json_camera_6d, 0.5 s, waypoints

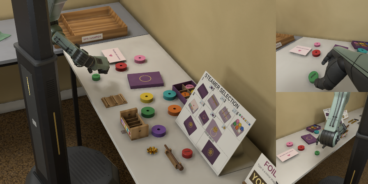R -224 -125 2540, -20 40 89, 93 -20 30, 38, tips 19 17 149, 20 96 150, 8 52 90, -13 49 79. Base. Camera 1390, 0 -83 -55
{"arm": {"position": [-0.224, -0.125, 2.540], "rotation": [-0.298, -0.894, 0.334, 0.934, -0.201, 0.295], "gripper": 0.038, "thumb": [0.019, 0.017, 0.149], "index": [0.020, 0.096, 0.150], "middle": [0.008, 0.052, 0.090], "ring": [-0.013, 0.049, 0.079]}, "base": [0.000, 0.000, 0.000]}

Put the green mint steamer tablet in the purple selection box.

{"arm": {"position": [-0.238, -0.109, 2.586], "rotation": [-0.298, -0.895, 0.332, 0.933, -0.200, 0.298], "gripper": 0.038, "thumb": [0.019, 0.017, 0.149], "index": [0.019, 0.096, 0.150], "middle": [0.008, 0.052, 0.089], "ring": [-0.013, 0.049, 0.079]}, "base": [0.000, 0.000, 0.000]}
